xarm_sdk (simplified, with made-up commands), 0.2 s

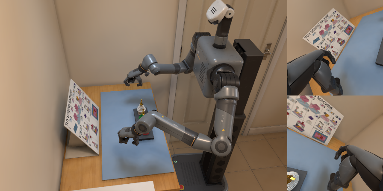R 487 -215 182, -1 0 -100, 97 -24 -1, 29, tips 17 16 108, 27 77 109, 6 44 75, -13 40 66. L 537 248 151, 0 0 -100, -90 44 0, 29, tips 17 -15 108, 27 -77 109, 6 -44 74, -13 -40 67. Base. Camera 542 1134 1181, -7 -78 -63, -100 8 2
right.set_servo_cartesian([486.7, -215.3, 181.6, -179.7, 0.3, 76.1])
right.set_gripper_position(253)
right.move_thumb(17.4, 15.5, 107.7)
right.move_index(26.8, 77.3, 109.2)
right.move_middle(5.6, 44.0, 74.9)
right.move_ring(-13.1, 40.2, 66.4)
left.set_servo_cartesian([537.0, 248.0, 150.5, 179.9, 0.0, -116.0])
left.set_gripper_position(256)
left.move_thumb(17.4, -15.2, 107.9)
left.move_index(26.8, -77.4, 109.1)
left.move_middle(5.6, -43.8, 74.5)
left.move_ring(-13.1, -40.2, 66.7)
base.move(0.0, 0.0, 0.0)

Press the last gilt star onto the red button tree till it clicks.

finish()
